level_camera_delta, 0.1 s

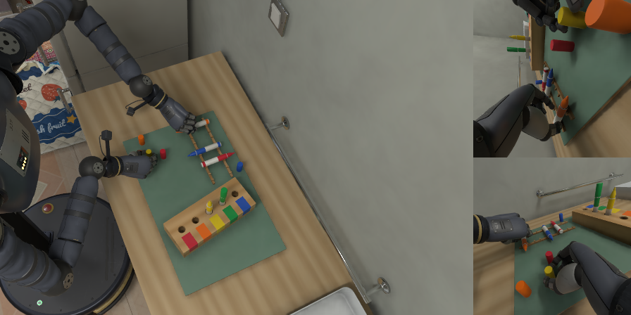R -181 1260 660, 17 70 70, 97 0 -23, 8, tips 15 30 125, 15 63 126, 7 44 74, -10 40 66, -21 40 59. L -46 1258 782, 63 71 31, -44 0 90, 17, tips 15 -25 124, 15 -69 126, 7 -43 74, -10 -40 66, -22 -39 59. Base. Camera 1302, 8 88 46, 100 -9 0

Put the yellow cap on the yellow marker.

R500500500500500500492t501504499i500496500m499500499r500500500l500500500 L505512502500500500501t499499500i500500500m500500499r500500500l500500500 B500500500
